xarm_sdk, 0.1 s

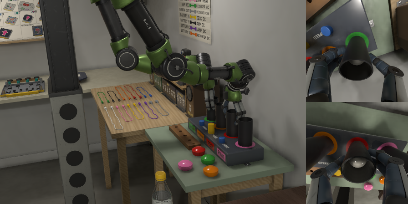R 565 -56 125, 2 -1 -100, 24 -97 2, 48, tips 0 -32 144, 12 33 146, -12 34 146. L 566 163 125, 10 -7 -99, 53 85 0, 49, tips 0 33 144, 12 -33 146, -12 -33 146. Base. Camera -149 -1471 713, 24 92 -30, 96 -27 -6
right.set_servo_cartesian([565.3, -55.7, 125.1, 179.1, -0.7, 14.0])
right.set_gripper_position(326)
right.move_thumb(0.0, -32.4, 144.1)
right.move_index(11.5, 32.7, 146.0)
right.move_middle(-11.5, 33.5, 145.7)
left.set_servo_cartesian([566.0, 163.1, 125.1, -179.9, 7.2, 148.1])
left.set_gripper_position(330)
left.move_thumb(0.0, 33.2, 144.3)
left.move_index(11.5, -33.2, 145.8)
left.move_middle(-11.5, -32.5, 145.5)
base.move(0.0, 0.0, 0.0)

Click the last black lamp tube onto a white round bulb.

right.set_servo_cartesian([565.9, -56.5, 125.4, 179.2, -0.1, 14.1])
right.set_gripper_position(227)
right.move_thumb(0.0, -7.0, 136.6)
right.move_index(11.5, 10.8, 140.7)
right.move_middle(-11.5, 11.5, 140.7)
left.set_servo_cartesian([566.0, 163.5, 126.4, -179.4, 6.7, 148.1])
left.set_gripper_position(230)
left.move_thumb(0.0, 7.5, 136.8)
left.move_index(11.5, -11.6, 140.8)
left.move_middle(-11.5, -12.0, 140.5)
base.move(0.1, 0.0, 0.0)
